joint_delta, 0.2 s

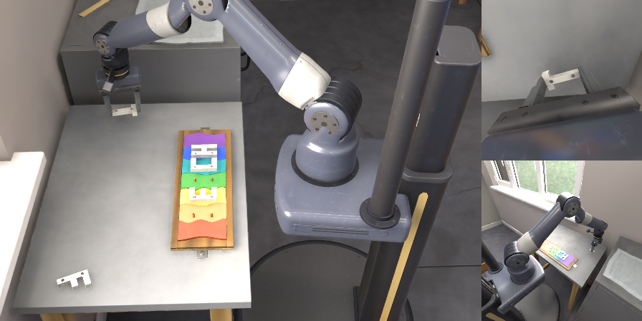R joints 18 57 61 0 62 53, 605 -180 905, 0 0 -100, 95 31 0, 66. Torso joints 537. Base. Camera 174 1019 1921, 7 -71 -70, -100 -9 0

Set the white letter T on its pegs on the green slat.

R480438607499456320490 B500500500
